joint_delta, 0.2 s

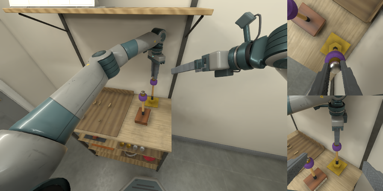R joints 83 48 -43 140 -106 89 62, 538 -140 1302, 67 45 -59, 47 -87 -15, 128. L joints 93 1 -77 48 -97 102 173, 754 -5 1126, -1 1 -100, 81 59 0, 25. Torso joints 780. Base. Camera 139 7 1510, 72 8 -69, 11 -99 0

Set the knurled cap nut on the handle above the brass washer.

L497501499501499497499490 B500500500
